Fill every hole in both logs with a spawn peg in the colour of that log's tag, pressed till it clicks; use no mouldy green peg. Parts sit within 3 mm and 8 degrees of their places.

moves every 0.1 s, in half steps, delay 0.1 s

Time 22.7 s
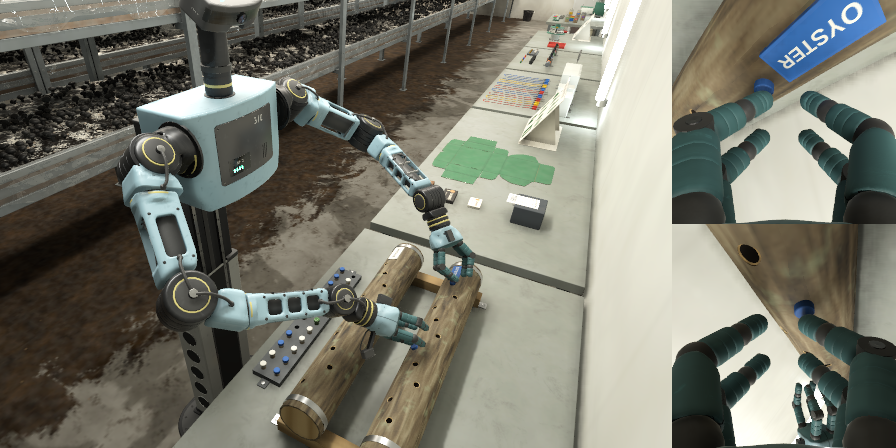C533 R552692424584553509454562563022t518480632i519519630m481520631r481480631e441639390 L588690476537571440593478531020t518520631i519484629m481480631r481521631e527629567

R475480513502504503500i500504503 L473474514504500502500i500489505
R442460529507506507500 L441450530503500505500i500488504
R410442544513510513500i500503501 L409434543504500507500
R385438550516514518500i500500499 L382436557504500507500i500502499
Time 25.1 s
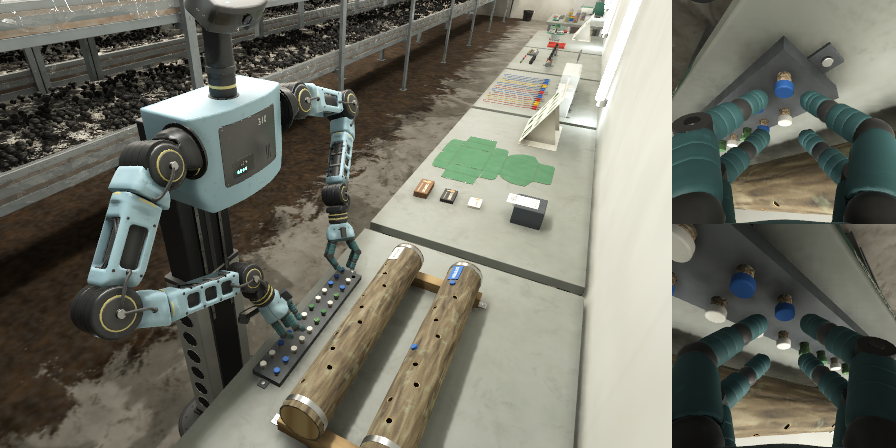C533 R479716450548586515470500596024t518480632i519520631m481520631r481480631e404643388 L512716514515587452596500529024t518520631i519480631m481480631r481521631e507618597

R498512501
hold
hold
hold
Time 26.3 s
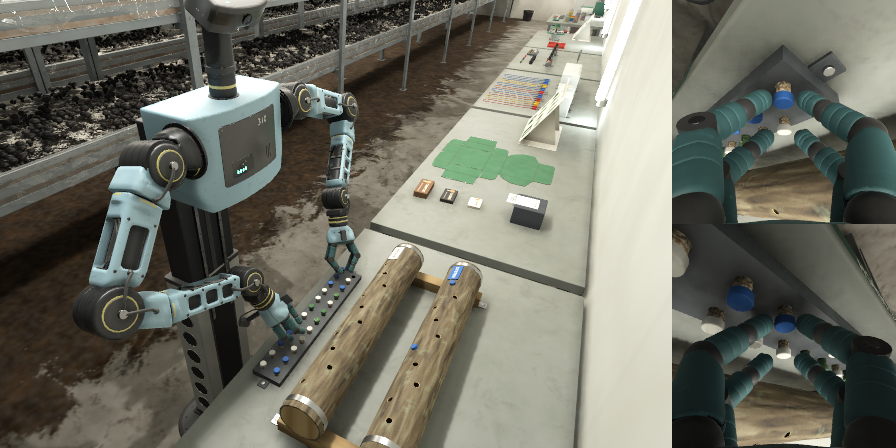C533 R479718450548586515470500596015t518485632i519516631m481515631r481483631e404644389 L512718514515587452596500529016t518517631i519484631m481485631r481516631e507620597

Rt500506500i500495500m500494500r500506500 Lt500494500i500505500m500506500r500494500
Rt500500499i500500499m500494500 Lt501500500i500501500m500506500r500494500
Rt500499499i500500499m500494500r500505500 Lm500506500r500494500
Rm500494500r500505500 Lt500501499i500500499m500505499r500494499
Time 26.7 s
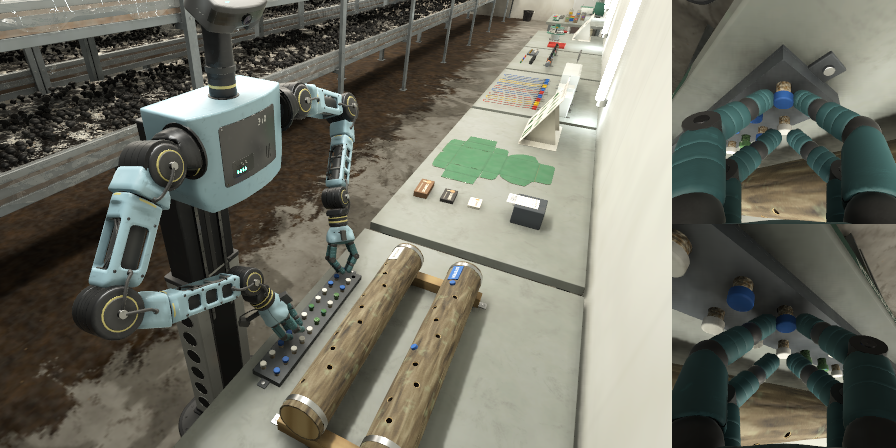C533 R479718450548586515470500596013t518487632i519516632m481509631r481489631e404643389 L512718514515587452596500529013t519514632i519485632m481491631r481509631e507620597

Rr500505500 Lt500494498i500506498m500504498r500496498
Rt500501499m500498499r500501499 Lt500491497i500511496m500508495r500492495
Rt500505498i500494498m500494497r500506497 Lt500488496i500516494m500512493r500488493
Rt500508497i500488496m500489494r500511494
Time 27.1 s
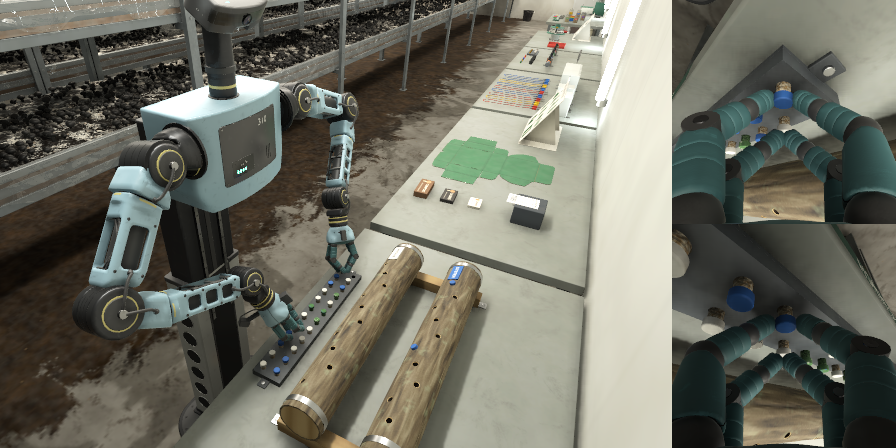C533 R479718450548586515470500596013t518487631i519516631m481505632r481491631e404644389 L512718514515587453596500529010t519513631i519486631m481494630r481506630e507620597

R498498501t500509497i500485495m500486493r500514494 L499498498t500491497
R498492501m500487493r500513494 L499492498
R498482501i500487495 L499482498
R497462499 L498462501
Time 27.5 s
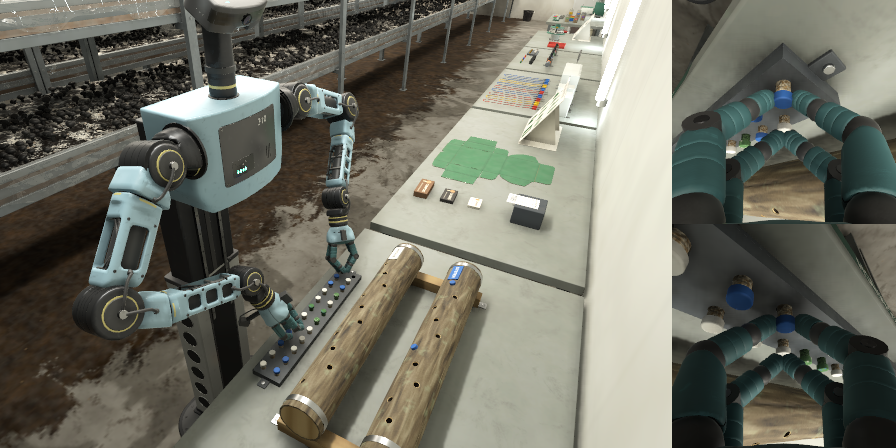C533 R479718450548586515470500596010t518488630i519515631m481504631r481493631e404643389 L512718514515587453596500529010t519512631i519486631m481495630r481506630e507620597

R501440497 L502440499499500498500
R520416487498500497500 L516418483496506490500
R544400475495500492500e522470470 L531404467495512480500
R565394464494500490500 L546398448493516474500
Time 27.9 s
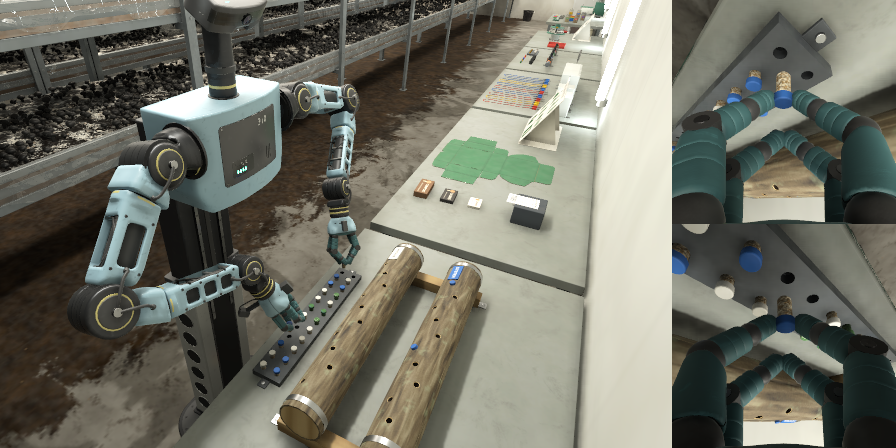C533 R480707449549586515470500596010t518488630i519515631m481504631r481493631e404641386 L514707512516586452596498528010t519512631i519486631m481495630r481506630e507614599

R577396457493500488500 L552400435491518470500
R588404452494500487500 L556408423491518470500
R595412448494500487500 L559418416490518469500
R602424444494500487500 L565430411490518469500
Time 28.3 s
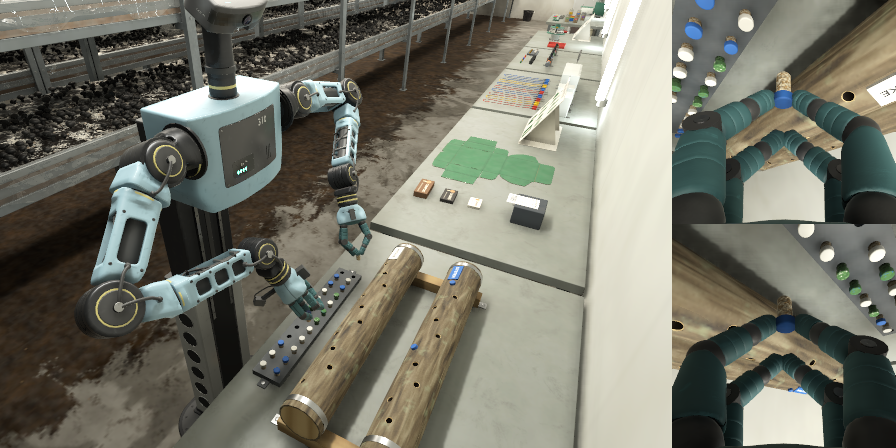C533 R494690442554583511471506595010t518488630i519515631m481504631r481493631e410636382 L523691501525580446597483519010t519512631i519486631m481495630r481506630e509610599

R607436441494500487500 L569444406490518469500e536544459
R612450438494500487500 L574460400492518468500
R615466436494500487500 L578476398492518468500
R617482434494500487500 L579494397492518468500
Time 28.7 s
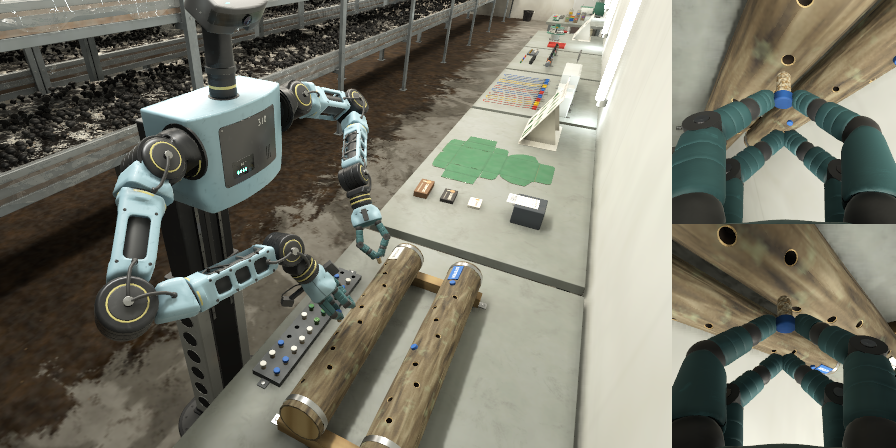C533 R512680432560580509471511595010t518488630i519515631m481504631r481493631e418633379 L535682485532572439594466510010t519512631i519486631m481495630r481506630e514617592

R619496433493500485500 L582510400490516469500
R617512434492502486500 L582526404490516469500
R615526436492502486500 L582538412490516469500
R605538442493500488500 L579546423491516470500
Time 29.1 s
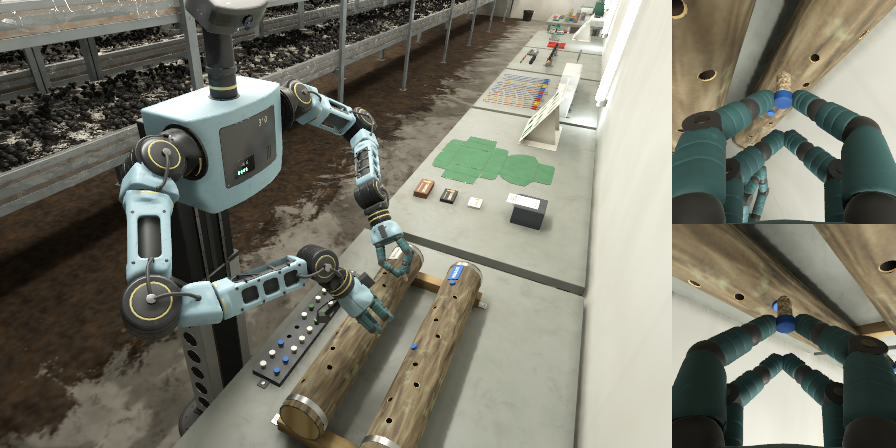C533 R533680420565576506472517595010t518488630i519515631m481504631r481493631e428633381 L549684468538563432587451503010t519512631i519486631m481495630r481506630e520627580

R592542448494500490500 L574548438493514474500
R566538462495500492500 L555540456495512480500
R541526475 L534528474496508486500
R517514489 L515514491
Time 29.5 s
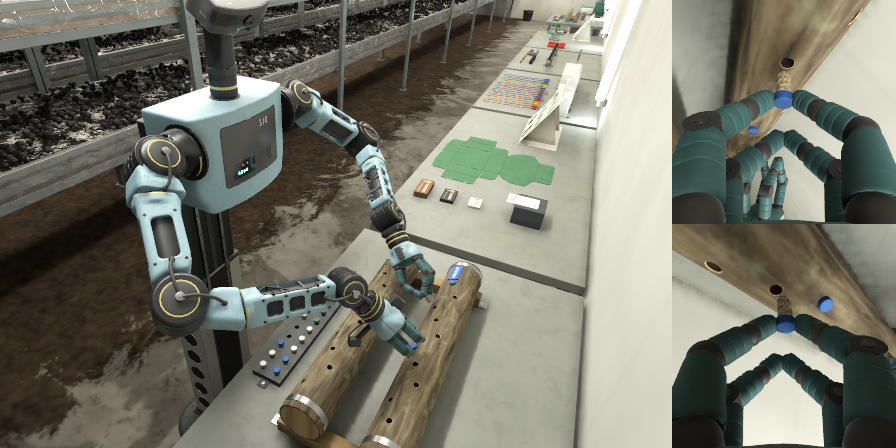C533 R548686412569572504473521594010t518488630i519515631m481504631r481493631e438635385 L561691457540554426579439498010t519512631i519486631m481495630r481506630e522635569

hold
hold
R498500501499500498500
hold
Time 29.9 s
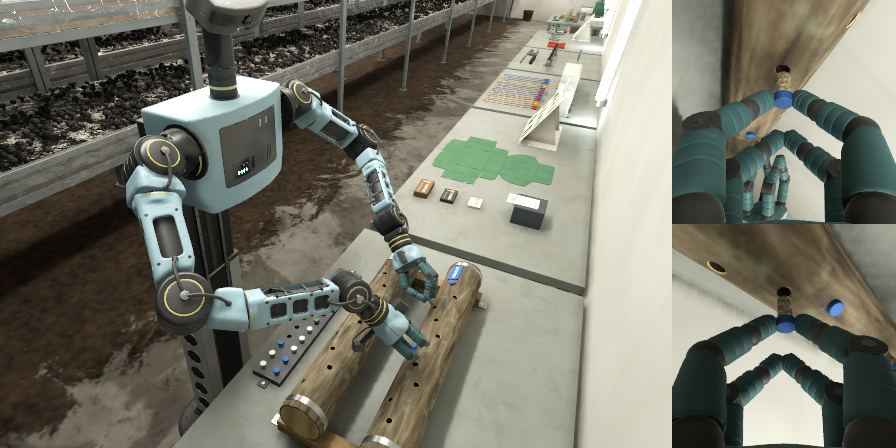C533 R550687411570572503473522594010t518488630i519515631m481504631r481493631e439635386 L563692456540553425578437498010t519512631i519486631m481495630r481506630e522636567

hold
hold
R497504499 L499502498
R501510497 L502504496
R502514496 L504508495
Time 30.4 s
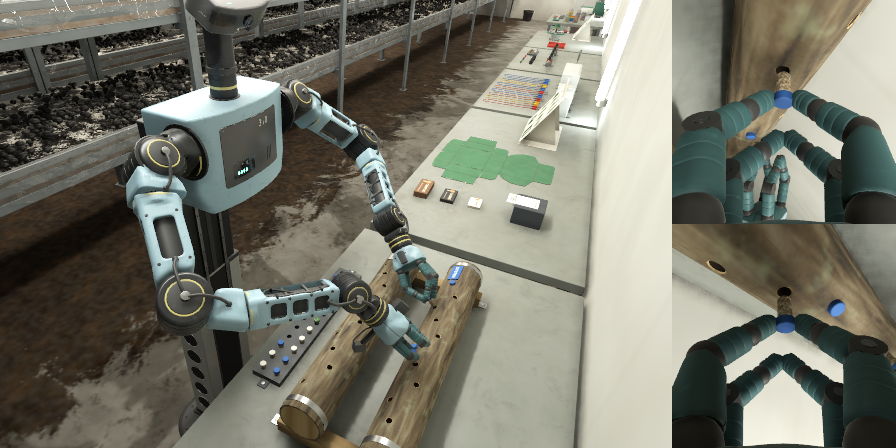C533 R550687411570571503473522594010t518488630i519515631m481504631r481493631e439636386 L563692456540553425578437498010t519512631i519486631m481495630r481506630e522636567

R503512498 L507508496
R500508500 L503506498i501516494
Li501516494
R497500499500502500500 Li501515494
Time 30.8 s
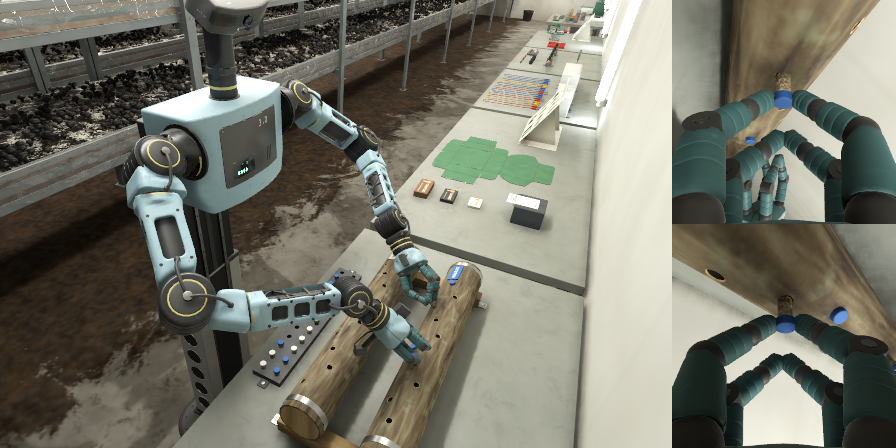C533 R551690410570571503473522594010t518488630i519515631m481504631r481493631e440636387 L564694455540553425578437498010t519512631i519486631m481495630r481506630e522637565

Li501515493
Li501515493
Li501515493
R498502501t500509496i500483492m500485491r500515492 L500500500t500488495i501518492m500514493r500486493
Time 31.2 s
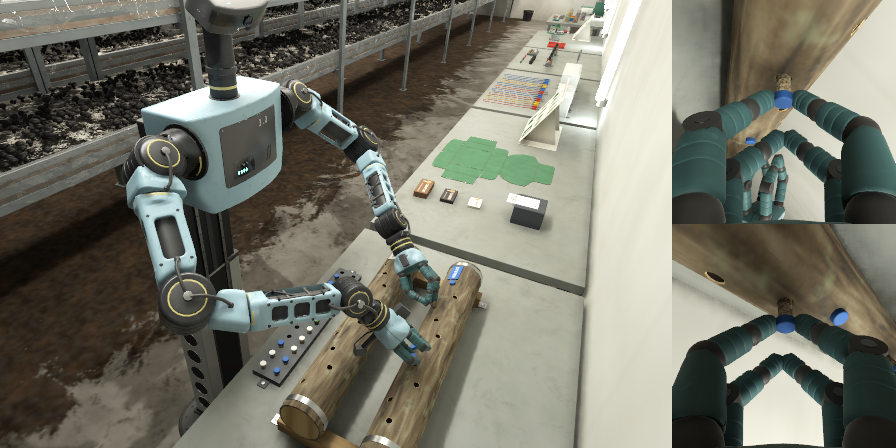C533 R551690410570572503474522594010t518488630i519515631m481504631r481493631e440636387 L564694455540553425578437498010t519513631i519486631m481495630r481506630e522637565

R500506500t500510496m500484491r500516492 L503504498i501519491
R502512499i500483492 L507508496i501519491m500515492r500485492
R503514498 L508512495i501519491
R503514498 L508510495i501519491
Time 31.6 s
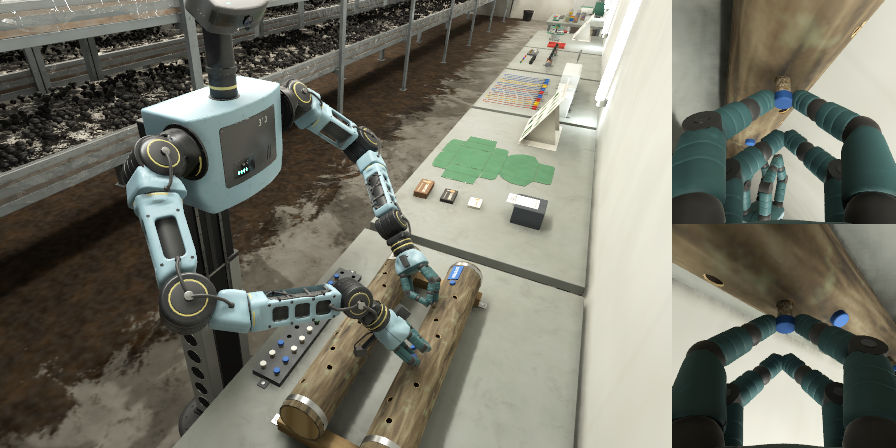C533 R551691410570571503474522594009t518488630i519514630m481504630r481493630e440637387 L565694455540553425578437498009t519512631i519487631m481495630r481506630e523637565

Li501519491
R502510499 Li501519491
Li501519491
Li501519491
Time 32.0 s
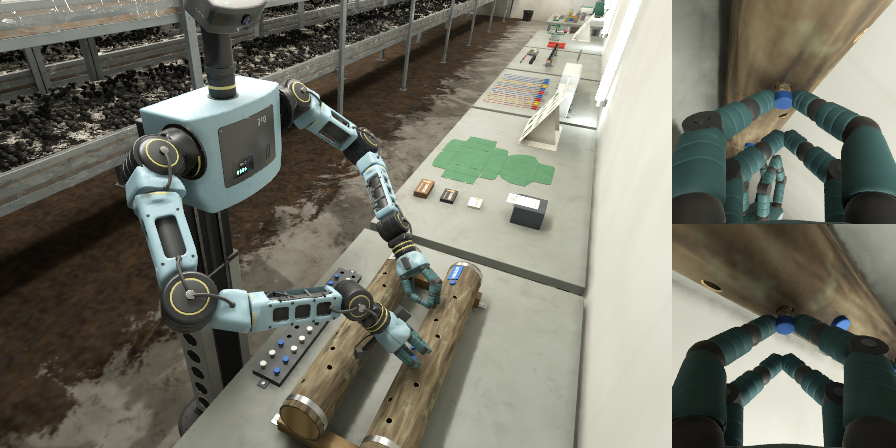C533 R551692410570571503474522594009t518488630i519514630m481504630r481493630e441637388 L566696455540553425578437498009t519512631i519487631m481495630r481506630e523637563

Li502519491
Rt500508497i500487495m500488494r500512494 Lt500491496i501515494m500511494r500489494
Rt500503499i500496498m500496498r500504498 L498500501t500497499i500505498m500504498r500496498
R497498499t500499500i500501500m500501500r500499500 L497498502t500501500i500499500m500499500r500501500
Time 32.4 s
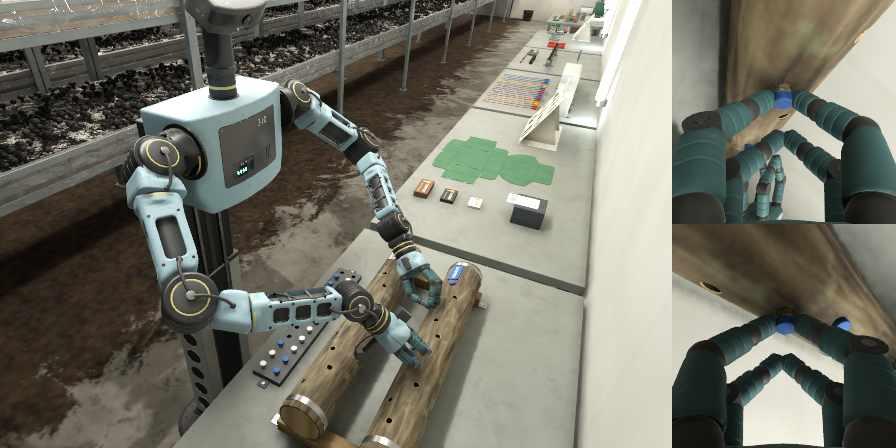C533 R551692410570572503474522594010t518488631i519514630m481504630r481493630e441637388 L566696454540553425578437498010t519512631i519486631m481495630r481506630e523637563

R496488500t500497500i500503500m500503500r500497500 L493492504t500503500i500497500m500497500r500503500
R492478503t500495500i500504500m500505500r500495500 L488484507t500505500i500495500m500495500r500505500
R493470497t500491500i500508500m500513500r500489500 L491474508t500508500i500492500m500488501r500511501
R495470489t500495500m500513500 L495470508t500505500i500495500r500511501
